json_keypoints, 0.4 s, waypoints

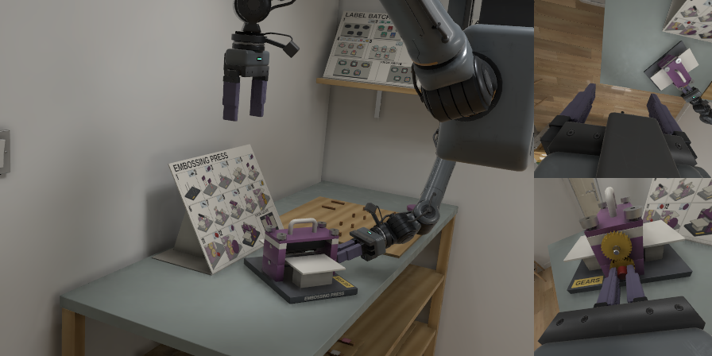R 343 -77 904, 55 79 -28, 82 -58 -1, 16. L 432 315 1300, 0 0 -100, 0 -100 0, 94. Base. Camera -181 1391 1459, 44 -87 -23, -88 -47 8
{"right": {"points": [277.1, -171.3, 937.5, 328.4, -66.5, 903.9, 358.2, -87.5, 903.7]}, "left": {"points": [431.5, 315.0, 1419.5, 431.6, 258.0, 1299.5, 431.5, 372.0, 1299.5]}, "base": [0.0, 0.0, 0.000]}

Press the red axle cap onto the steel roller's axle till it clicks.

{"right": {"points": [283.8, -162.2, 937.6, 341.8, -62.1, 904.1, 358.2, -73.6, 904.0]}, "left": {"points": [431.7, 315.2, 1419.8, 431.7, 258.2, 1299.8, 431.7, 372.2, 1299.8]}, "base": [-0.1, -0.1, 0.000]}
